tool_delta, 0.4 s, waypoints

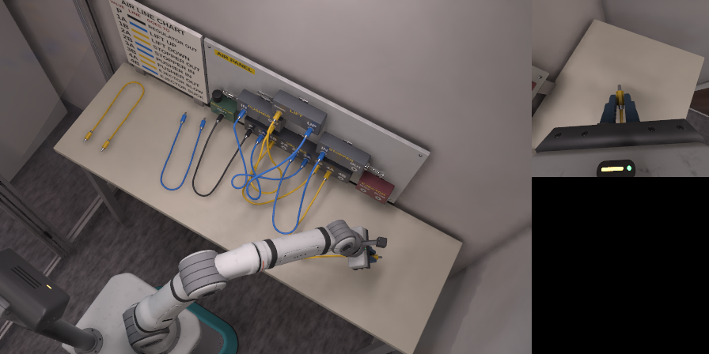R 369 1571 413, 56 83 -1, -1 0 -100, 13. Base. Camera 2536, 4 92 39, 100 -4 0

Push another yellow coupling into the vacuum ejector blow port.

R509435488532500455487 B500500500
